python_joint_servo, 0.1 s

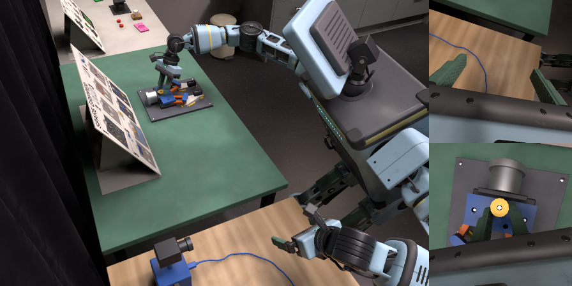R joints 132 58 -108 56 -64 66 -40, 651 -517 62, 36 24 -90, 54 -84 -1, 29. L joints 66 88 -21 121 126 -70 136, 414 307 160, 18 -68 -71, -97 -26 0, 110. Torso joints 356. Base. Camera 740 711 938, -18 -69 -70, -97 24 1
right.servo_j([2.298, 1.016, -1.885, 0.981, -1.114, 1.151, -0.698])
right.gripper.move(0.029)
left.servo_j([1.145, 1.533, -0.358, 2.109, 2.207, -1.223, 2.370])
left.gripper.move(0.110)
torso.move(0.356)
base.move(0.000, 0.000, 0.000)

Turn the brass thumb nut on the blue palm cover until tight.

right.servo_j([2.320, 1.035, -1.909, 1.046, -1.164, 1.108, -0.532])
right.gripper.move(0.000)
